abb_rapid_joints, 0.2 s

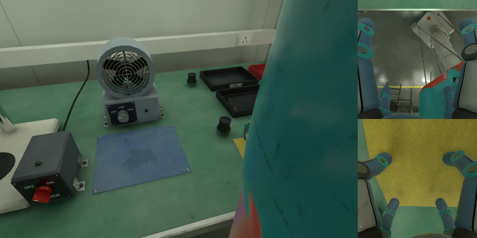R joints -22 90 -48 112 -132 29 136, 98 -522 24, 0 2 -100, 10 99 2, 87, tips 0 -51 123, 51 0 123, 0 50 123, -50 0 123. L joints 113 24 -64 85 -66 101 -1, 353 -34 531, 0 0 -100, 0 -100 0, 126, tips 0 73 123, 73 0 123, 0 -73 123, -73 0 123. Torso joints 602. Camera 119 -75 409, 39 -68 -62, -87 -50 0
T_ROB_R: MoveAbsJ [-21.9,89.5,-47.8,112.3,-131.8,28.8,135.7], vmax, fine, tool0;
T_ROB_R: g_MoveTo 87.3;
T_ROB_R: Set_thumb [0.0,-50.5,123.1];
T_ROB_R: Set_index [50.7,0.0,123.1];
T_ROB_R: Set_middle [0.0,50.2,123.1];
T_ROB_R: Set_ring [-50.2,0.0,123.1];
T_ROB_L: MoveAbsJ [113.1,24.3,-64.3,85.0,-66.5,101.2,-0.7], vmax, fine, tool0;
T_ROB_L: g_MoveTo 126.1;
T_ROB_L: Set_thumb [0.0,72.7,123.1];
T_ROB_L: Set_index [72.8,0.0,123.1];
T_ROB_L: Set_middle [0.0,-72.8,123.1];
T_ROB_L: Set_ring [-72.8,0.0,123.1];
Set_torso [601.7];

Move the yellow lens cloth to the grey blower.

T_ROB_R: MoveAbsJ [-21.3,87.4,-48.2,110.5,-132.0,29.3,134.8], vmax, fine, tool0;
T_ROB_R: g_MoveTo 87.6;
T_ROB_R: Set_thumb [0.0,-50.1,123.0];
T_ROB_R: Set_index [51.1,0.0,123.1];
T_ROB_R: Set_middle [0.0,50.5,123.1];
T_ROB_R: Set_ring [-50.6,0.0,123.1];
